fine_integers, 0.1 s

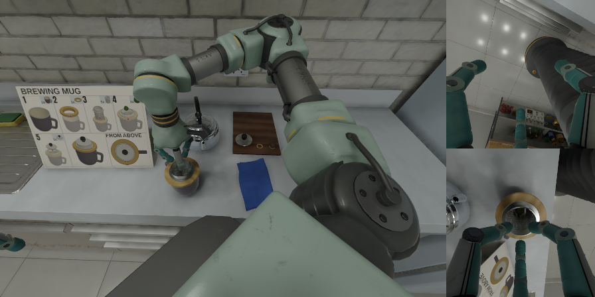R 407 -183 160, 0 0 -100, -17 98 0, 30, tips 0 -23 146, 20 11 146, -20 11 147. L 362 208 253, 0 0 -100, 12 -99 0, 117, tips 0 67 147, 57 -33 147, -57 -33 147. Base. Head -44 48. Camera 83 -54 575, 48 -46 -75, -69 -72 0
40691,-18297,15976,-2721,31265,5,3003,0,-2344,14643,1981,1123,14625,-1984,1133,14666,36200,20775,25315,31343,1881,46,11676,0,6651,14703,5747,-3321,14696,-5745,-3300,14705,0,0,0,-7615,8462

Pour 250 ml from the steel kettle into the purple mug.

40704,-18286,16271,-2718,31276,36,3017,0,-2349,14640,1916,1106,14613,-2014,1107,14660,36192,20757,25310,31349,1881,42,11684,0,6619,14698,5783,-3332,14690,-5780,-3308,14699,-3,1,3,-7615,8462
